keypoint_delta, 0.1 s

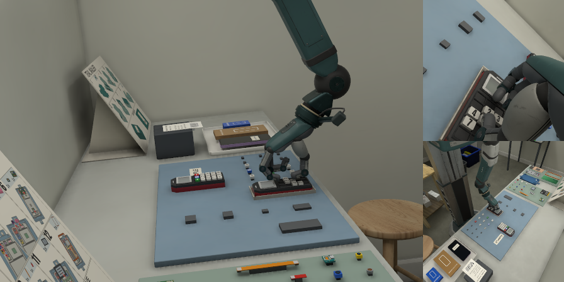R 125 415 1133, 0 100 -3, -100 0 -2, 11, tips 17 28 106, 18 66 107, 6 43 74. Camera 1249, -2 26 96, 100 9 0

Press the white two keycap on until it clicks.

R499495499491501503500500502i500500500m500500500
